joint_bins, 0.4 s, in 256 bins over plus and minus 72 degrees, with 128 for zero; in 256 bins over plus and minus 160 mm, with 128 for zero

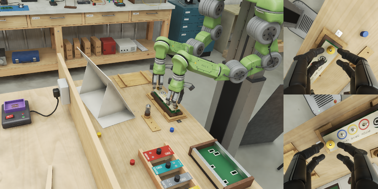R joints -17 -23 72 62 122 145 73, 449 -88 82, 0 0 -100, 41 91 0, 33, tips 18 -25 147, 18 25 147, -18 24 146, -18 -24 146. L joints -15 -29 80 57 54 -140 -76, 442 101 82, 0 0 -100, 82 57 0, 33, tips 18 24 147, 18 -25 146, -18 -25 147, -18 24 147. Torso joints 758. Base. Camera 1110 1011 837, -38 -75 -54, -91 41 8

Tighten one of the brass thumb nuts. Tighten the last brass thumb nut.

126 127 135 117 136 118 68 68 128 128 128 128 128 128 128 128 128 128 128 128 130 126 137 115 119 140 187 68 128 128 128 128 128 128 128 128 128 128 128 128 128 128 128 128
